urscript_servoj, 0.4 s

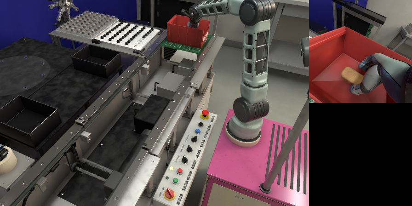R joints 43 11 6 103 158 -36 -108, 756 -471 956, 33 14 -93, 5 -99 -13, 53, tips 13 7 104, 18 72 105, 3 72 105, -11 72 102, -23 74 92. Camera 307 1012 1687, 31 -69 -66, -91 -42 1
servoj([0.7526, 0.1919, 0.1070, 1.7938, 2.7508, -0.6217, -1.8858])
rq_move(89)
set_thumb([0.013, 0.007, 0.104])
set_index([0.018, 0.072, 0.105])
set_middle([0.003, 0.072, 0.105])
set_ring([-0.011, 0.072, 0.102])
set_little([-0.023, 0.074, 0.092])

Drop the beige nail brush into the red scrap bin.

servoj([0.7784, 0.1520, 0.1365, 1.6416, 2.8250, -0.8051, -1.9828])
set_thumb([0.013, 0.007, 0.105])
set_middle([0.003, 0.073, 0.105])
